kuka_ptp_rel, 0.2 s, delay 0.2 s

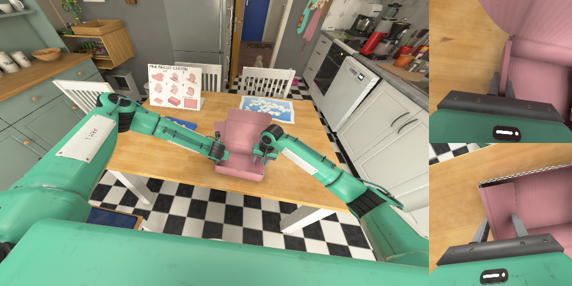R joints 46 34 -58 98 55 -97 60, 569 -180 55, 0 1 -100, 15 99 1, 50. L joints 85 17 -123 97 43 -56 98, 610 31 27, 50 -7 -86, -14 -99 0, 9. Torso joints 656. Base. Head 6 49. Camera 133 8 684, 65 7 -75, 11 -99 0

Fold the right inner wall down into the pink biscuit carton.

R: PTP_REL {A1 0.09, A2 -0.13, A3 -0.05, A4 -0.16, A5 0.03, A6 -0.21, A7 0.09}
R: GRIP(49.7)
L: GRIP(6.3)
